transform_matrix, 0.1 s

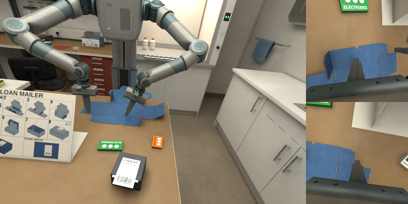R 477 -137 832, 0 1 -100, -2 -100 -1, 0. L 481 100 831, 0 -38 -93, -2 -93 38, 0. Base. Camera 1227 205 1388, -85 6 -52, 1 100 9
right matrix: 1.000 -0.016 0.005 0.477 -0.016 -1.000 0.005 -0.137 0.005 -0.005 -1.000 0.832; gripper: 0.000
left matrix: 1.000 -0.016 -0.005 0.481 -0.017 -0.927 -0.375 0.100 0.002 0.375 -0.927 0.831; gripper: 0.000
base: 0.000 0.000 0.000

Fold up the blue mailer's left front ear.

right matrix: 1.000 -0.021 0.003 0.476 -0.021 -1.000 0.004 -0.138 0.003 -0.004 -1.000 0.826
left matrix: 1.000 -0.020 -0.007 0.481 -0.021 -0.927 -0.376 0.099 0.001 0.376 -0.927 0.825
